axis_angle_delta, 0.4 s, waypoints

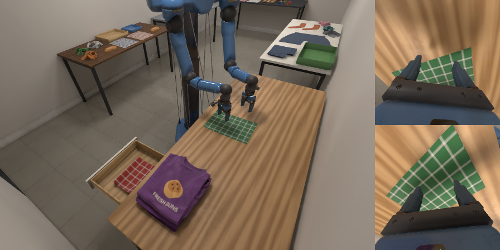R 503 -80 896, 0 0 -100, -100 2 0, 77. L 508 130 897, 0 0 -100, 100 -2 0, 76. Base. Camera 1310 -771 1798, -65 33 -68, 48 88 -4

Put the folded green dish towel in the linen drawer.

right position: 3.9 -1.0 -0.2; rotation: 0.00 -0.02 1.00 16.7; gripper: 8.5
left position: -1.5 -3.4 -0.3; rotation: 0.01 0.00 1.00 16.6; gripper: 8.5
base: 0.0 0.0 0.0
